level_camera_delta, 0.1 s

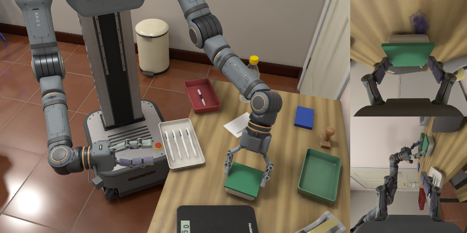R -83 676 543, 99 0 11, 0 100 0, 62. L 196 765 520, -20 86 -47, 92 0 -40, 93. Camera 1435, -1 70 71, 100 1 0

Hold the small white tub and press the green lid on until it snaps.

R500500500 L501497500500500500494
